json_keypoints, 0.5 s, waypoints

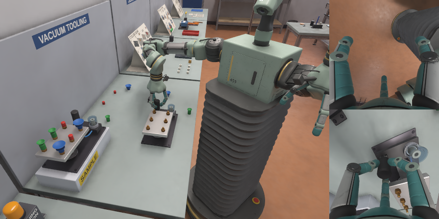R 355 -305 84, 0 0 -100, 22 98 0, 23, tips 0 -20 146, 19 6 146, -13 13 146. L 268 325 346, 0 0 -100, 0 -100 0, 142, tips 0 82 147, 71 -41 147, -71 -41 147. Base. Camera 904 443 700, -51 -64 -57, -78 62 1
{"right": {"points": [355.4, -304.4, 204.1, 350.2, -325.6, 84.2, 359.5, -283.6, 84.1], "thumb": [0.0, -19.7, 145.6], "index": [19.3, 6.5, 146.0], "middle": [-13.4, 12.8, 145.6]}, "left": {"points": [268.4, 325.0, 465.8, 268.1, 243.8, 345.8, 268.0, 405.9, 345.7], "thumb": [0.0, 82.0, 146.6], "index": [71.1, -41.1, 146.5], "middle": [-71.1, -41.0, 146.5]}, "base": [0.0, 0.0, 0.000]}

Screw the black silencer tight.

{"right": {"points": [354.9, -305.0, 205.4, 348.7, -329.6, 85.4, 360.0, -280.7, 85.3], "thumb": [0.0, -23.5, 145.8], "index": [22.2, 8.3, 146.3], "middle": [-18.2, 14.6, 145.5]}, "left": {"points": [268.3, 325.2, 465.8, 268.1, 244.0, 345.9, 268.0, 406.1, 345.7]}, "base": [0.1, 0.0, 0.001]}
